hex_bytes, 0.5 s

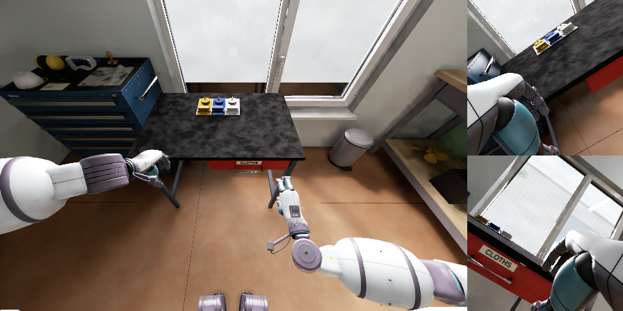R 198 623 292, 0 67 74, 0 -74 67, 59, tips 21 18 153, 30 98 154, 6 98 154. L -285 538 323, 0 100 4, -1 4 -100, 59, tips 21 -18 153, 30 -98 154, 6 -98 154. Base. Head 0 52. Camera 1417, 0 79 62, 100 0 0

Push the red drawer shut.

done
